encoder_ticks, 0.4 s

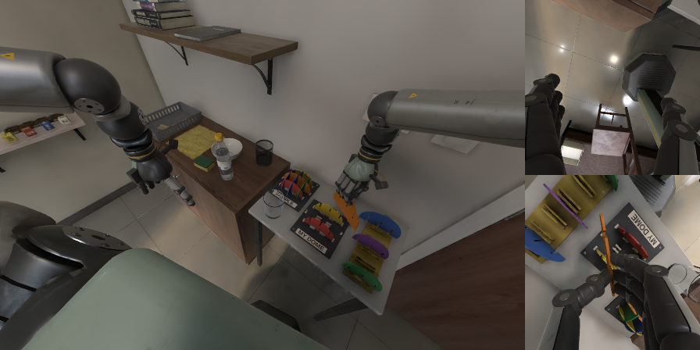R joints 114 8 -128 77 -67 43 30, 560 -90 980, -23 0 -97, -55 83 13, 0, tips 0 -9 144, 23 5 146, 0 6 146, -23 7 146. L joints 18 124 -12 142 -68 25 -132, 297 406 1053, 0 0 -100, 0 -100 0, 126, tips 0 76 145, 23 -74 147, 0 -74 147, -23 -74 147. Torso joints 736. Base. Camera 127 35 1462, 62 27 -74, 41 -91 0
3347,2144,587,2924,1283,2533,2393,0,0,-9,144,23,5,146,0,6,146,-23,7,146,2252,3456,1907,3669,1275,2335,551,126,0,76,145,23,-74,147,0,-74,147,-23,-74,147,736,0,0,2048

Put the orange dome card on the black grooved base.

3365,2084,561,2930,1307,2548,2250,0,0,13,131,23,-10,139,0,-3,142,-23,-6,140,2252,3457,1909,3669,1275,2336,551,126,0,76,145,23,-74,147,0,-74,147,-23,-74,147,736,0,0,2048
